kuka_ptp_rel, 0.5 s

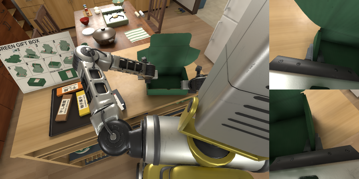R joints 84 37 -104 124 40 -78 95, 439 -99 34, 58 3 -82, 4 -100 0, 9. L joints 105 33 -125 113 55 -59 97, 494 139 37, 52 3 -85, 5 -100 0, 9. Torso joints 395. Base. Camera -43 149 662, 58 8 -81, 7 -100 -5

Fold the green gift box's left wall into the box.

R: PTP_REL {A1 0.03, A2 -0.04, A3 -0.01, A4 -0.06, A5 0.06, A6 0.03, A7 -0.02}
R: GRIP(4.2)
L: PTP_REL {A1 -1.34, A2 -0.01, A3 -0.28, A4 -0.54, A5 -1.44, A6 0.37, A7 0.71}
L: GRIP(7.9)
